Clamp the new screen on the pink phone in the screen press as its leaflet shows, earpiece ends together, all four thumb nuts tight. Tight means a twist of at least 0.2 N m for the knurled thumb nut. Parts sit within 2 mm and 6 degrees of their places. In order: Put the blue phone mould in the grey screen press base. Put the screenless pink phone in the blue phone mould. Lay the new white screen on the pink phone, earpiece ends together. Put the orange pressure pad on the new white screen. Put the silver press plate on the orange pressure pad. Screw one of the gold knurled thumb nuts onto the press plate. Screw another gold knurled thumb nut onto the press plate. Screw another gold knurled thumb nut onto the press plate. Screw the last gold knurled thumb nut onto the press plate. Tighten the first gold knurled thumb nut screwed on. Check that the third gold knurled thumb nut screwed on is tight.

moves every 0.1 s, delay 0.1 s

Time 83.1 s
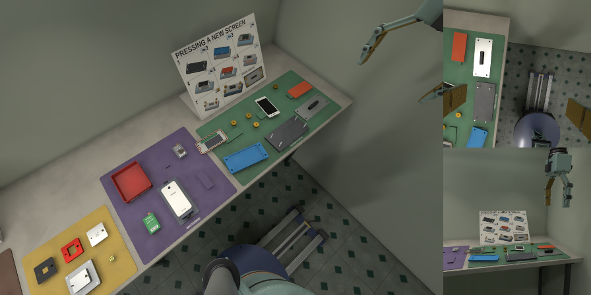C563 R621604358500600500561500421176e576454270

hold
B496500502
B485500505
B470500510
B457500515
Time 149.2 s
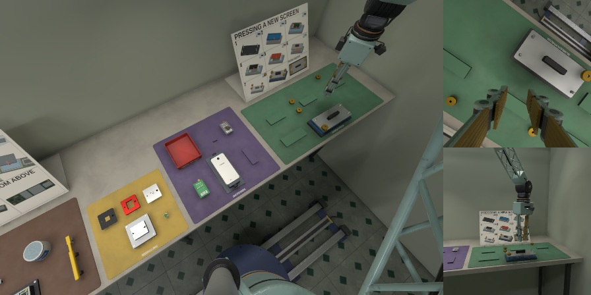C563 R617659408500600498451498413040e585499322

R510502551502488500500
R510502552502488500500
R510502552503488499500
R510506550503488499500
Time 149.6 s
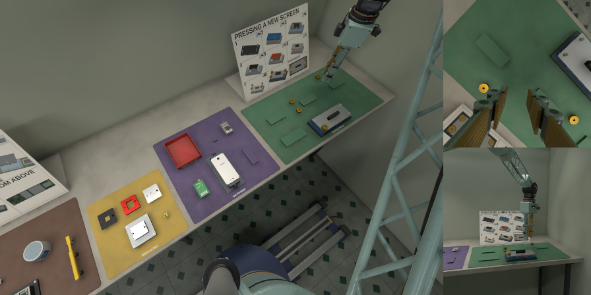C563 R621660430499600497468497405040e587516333

R509512548503489499500
R507526535503492499500
R504535520503495499500
R502533509
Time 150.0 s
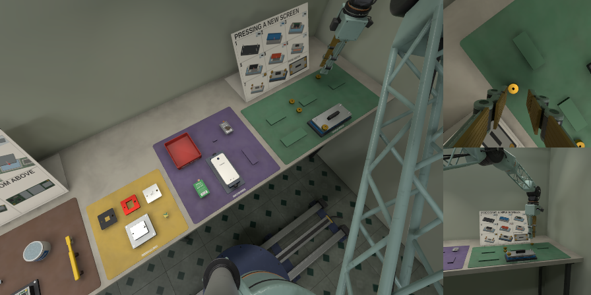C563 R624666447499600498482498402040e589537343

R501524503
R500510500
R500503500
hold
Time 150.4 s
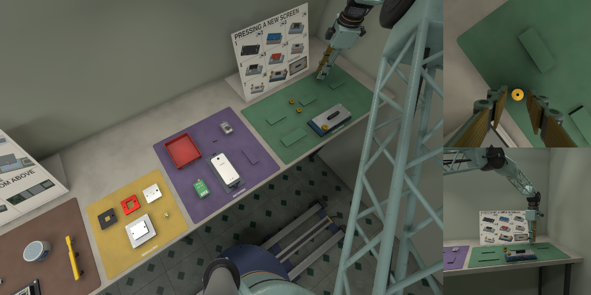C563 R624675448500600500483500402040e590544346

hold
R500505499
R500509499
R499511500
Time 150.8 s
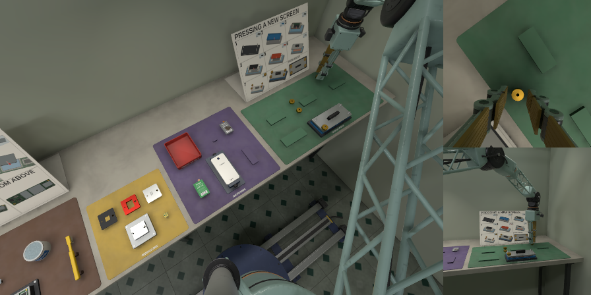C563 R624676448500600500483500402040e590543346

R499510500
hold
hold
hold
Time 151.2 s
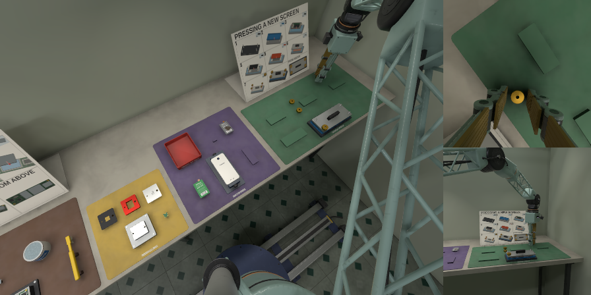C563 R624679448500600500483500402040e590545346

R500500500500500500477
hold
hold
hold
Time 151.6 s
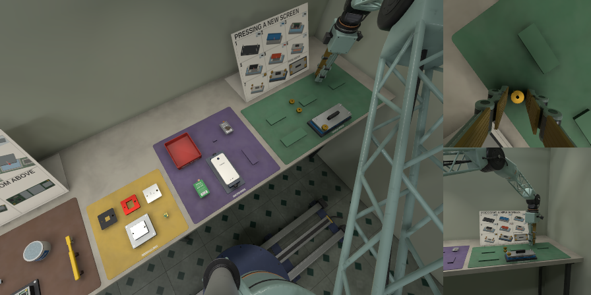C563 R624679448500600500483500402031e590545346

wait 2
R500499500
R500493500
R500484500
R500470499
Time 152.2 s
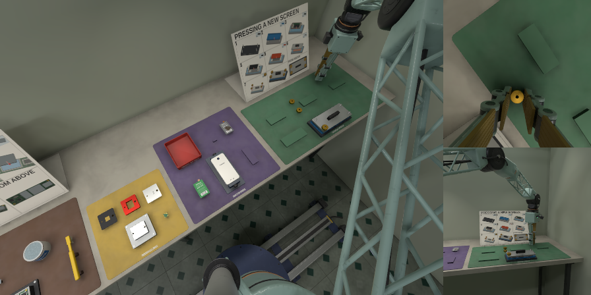C563 R624678448500600500483500402025e590544346

R501462497499499500500
R504460486499494500500
R507468474499489501500
R510481465499486501500
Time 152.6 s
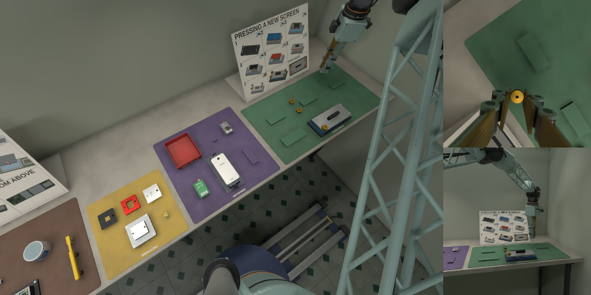C563 R625664445501600501486501401025e589533342

R512493461499484501500
R512500459498483501500
R512499458498483500500
R512499459498483500500
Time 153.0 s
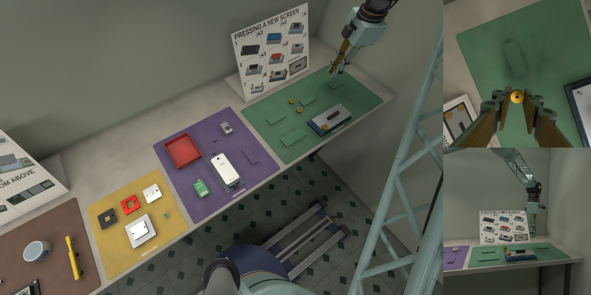C563 R629659429500600502510502401025e592517332

R512500459498483500500
R512500459498483500500
R512500459498483500500
R511505463498485500500
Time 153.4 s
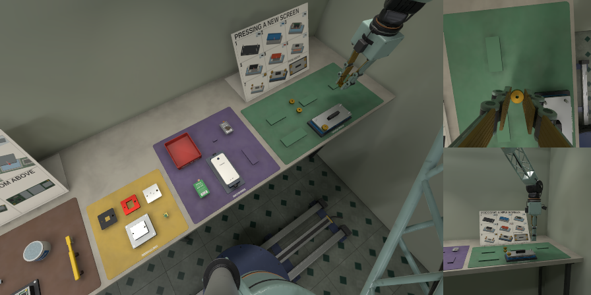C563 R634659411500600501536501407025e595505323

R509511468498487500500
R506516481498492500500
R502515492499497500500
R501510498
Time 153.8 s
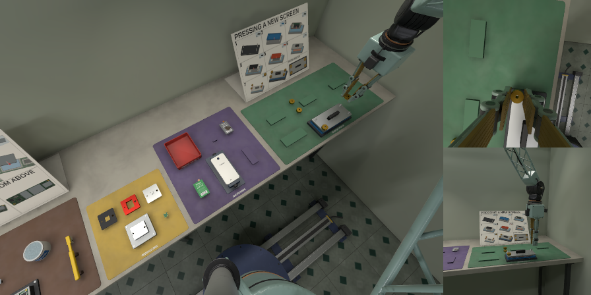C562 R638663398500600501553501415025e599501318

R500503500
hold
hold
R492502495
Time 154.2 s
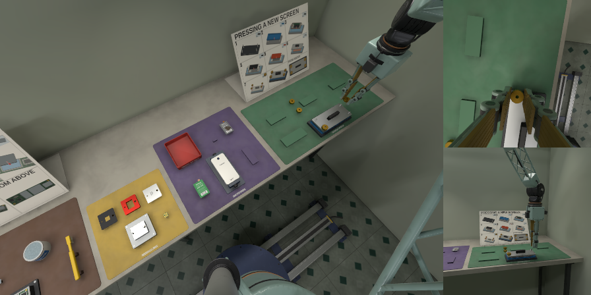C563 R638666398500600500553500415025e599502319

R485503491
R488503493
R495503498
R500506500499499501500
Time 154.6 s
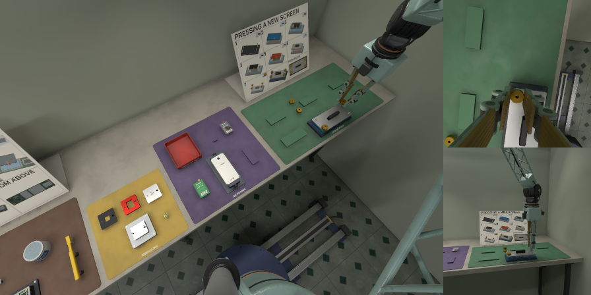C562 R634667395501600501553500415025e597500318

R500507500
R500506501
R500505501
R500503500500500500490
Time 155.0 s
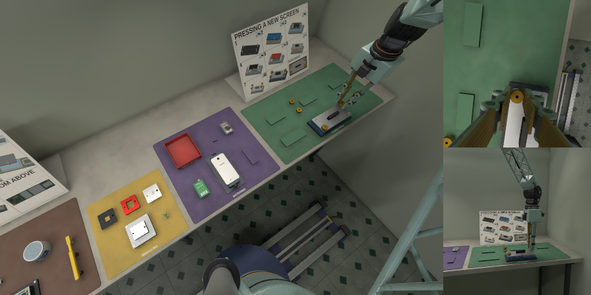C563 R634669395500600500554500416025e598502320

hold
hold
hold
hold
R500501501500500500514
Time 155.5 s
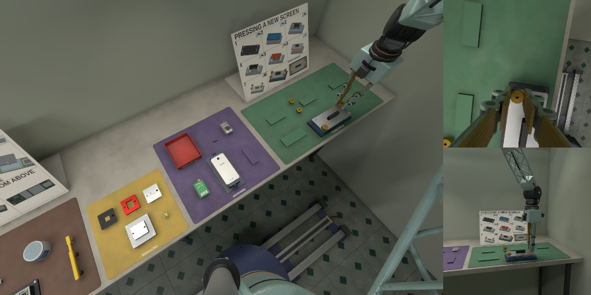C563 R634670395500600500554500416024e598502320

hold
R498501500
R491500496500500500493
R485499493
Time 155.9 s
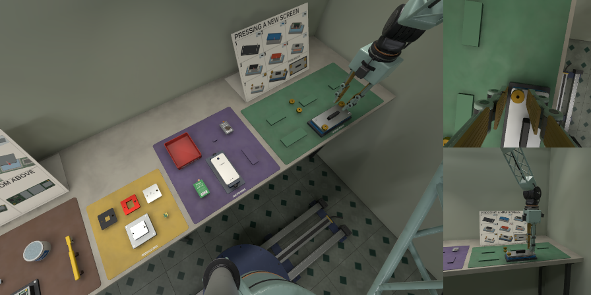C563 R633670395500600500553500416039e598503320

R489499492
R501499494
R519499507
R530500518
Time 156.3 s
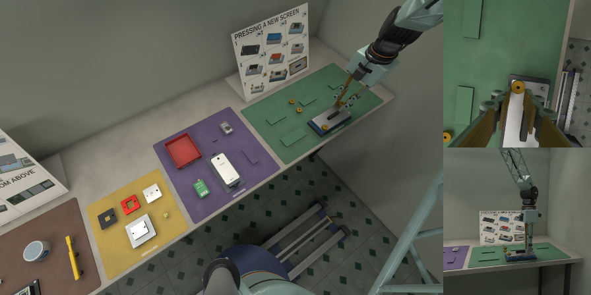C563 R631670393501600500554500416028e596500319

R524501517
R504501508
R482500493
R469500482
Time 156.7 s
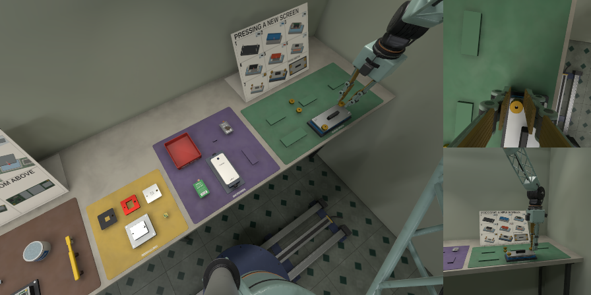C563 R637670398499600499554499416028e600506321

R476499483
R494499492
R518500507
R531500518
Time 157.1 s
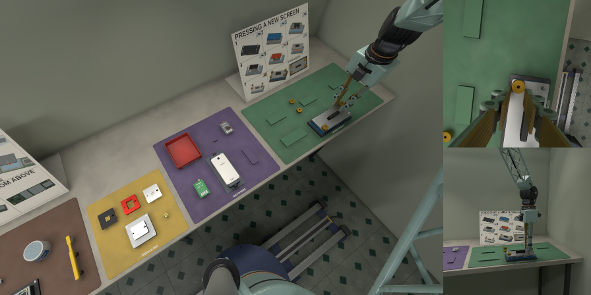C562 R631670393501600500554500416027e595500319

R524501517
R504501508
R481500494
R469499482
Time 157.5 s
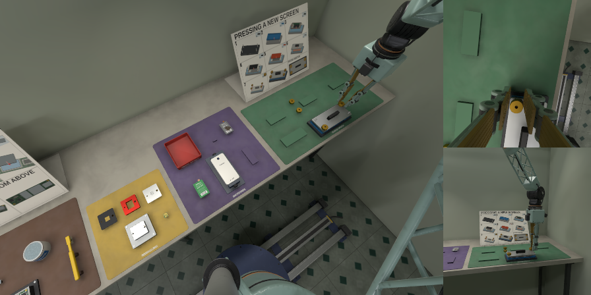C563 R637670398500600499554499416028e600506321

R476499483
R495500492
R518500507
R531500517
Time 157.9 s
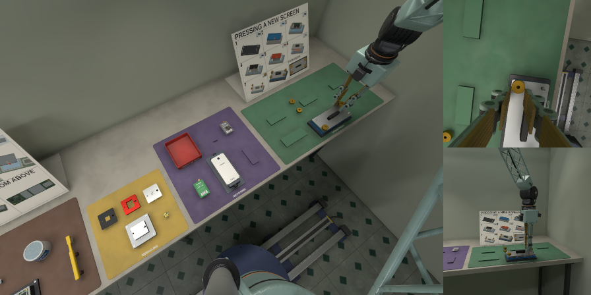C563 R631670393501600500554500416027e595500319

R523501517
R504501508
R482501493
R469500482
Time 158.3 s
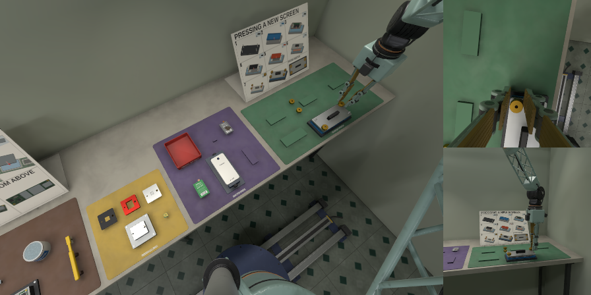C563 R637670398500600499554499416028e600506321

R475499483
R495499492
R519500507
R531501518
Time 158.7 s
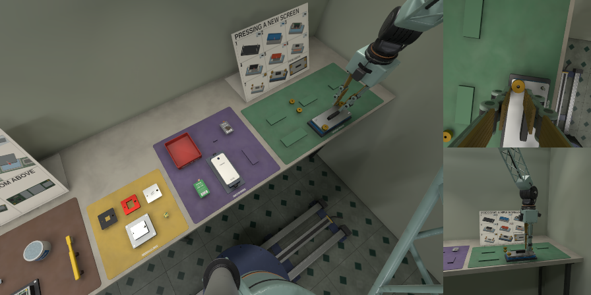C562 R631670393501600500554500416027e595500319

R523501517
R505501508
R482500494
R469500482
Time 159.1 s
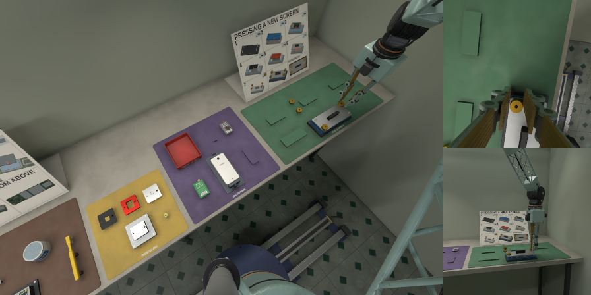C563 R637670398499600499554499416028e600506321

R475499483
R495499492
R518500507
R531500518
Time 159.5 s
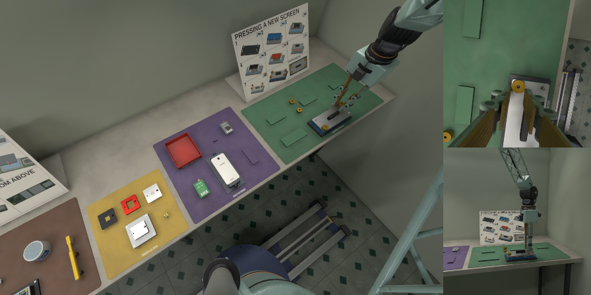C563 R631670393501600500554500416027e595500319

R524501517
R505501508
R482500494
R469499482
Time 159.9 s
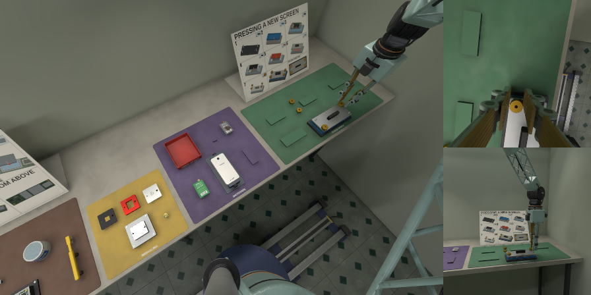C563 R637670398499600499554499416028e600506321

R475499483
R495500492
R518500507
R531500517
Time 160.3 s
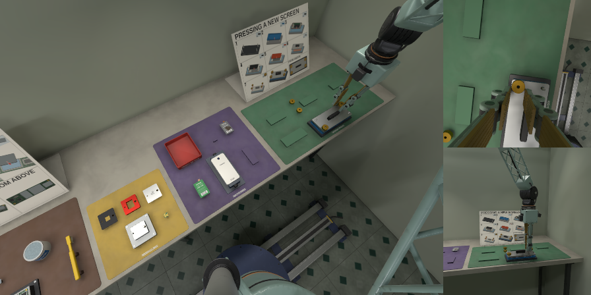C563 R631670393501600500554500416027e596500319

R523501517
R505501508
R482500493
R469499482
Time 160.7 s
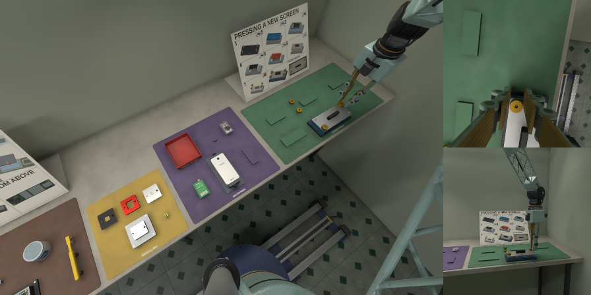C563 R637670398499600499554500416027e600506321

R475499483
R495500492
R519500507
R531500518
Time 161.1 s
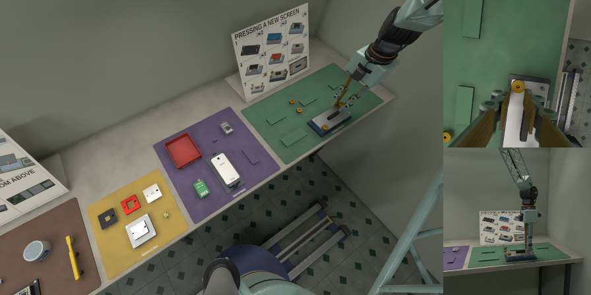C563 R631670393501600500554500416028e596500319

R523501516
R505501508
R491500497
R486500490
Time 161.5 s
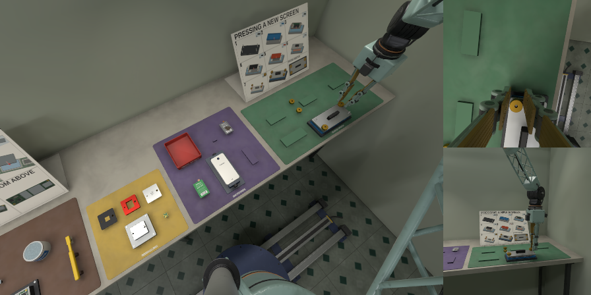C563 R638670398499600499554499416027e600506321

R489499492
R496500497
hold
R500500500
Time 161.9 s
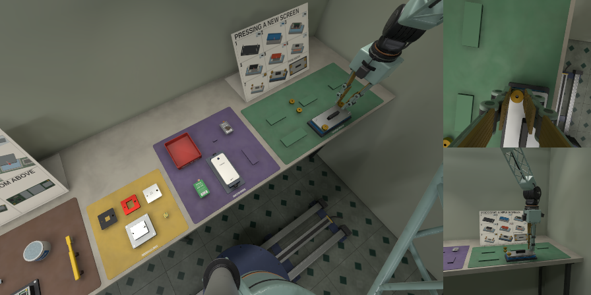C563 R634670395500600500553500415027e598502320

hold
R495500498
R487500495
R486500493
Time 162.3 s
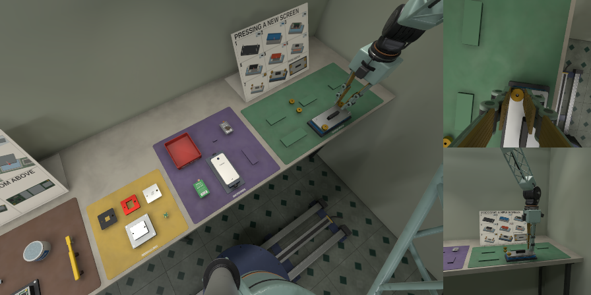C563 R633670395500600500553500416027e597502320

R492499492
R508499500
R527500513
R529502518
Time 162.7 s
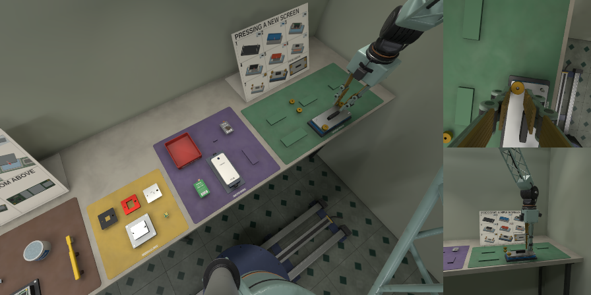C562 R633670394501600500554500416028e596500319

R515501513
R493500501
R474500487
R471500482
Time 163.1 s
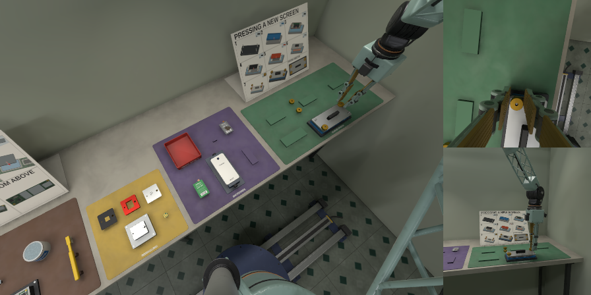C563 R636670397499600499554500416028e599505321

R485500487
R502501497
R512500506
R513500509
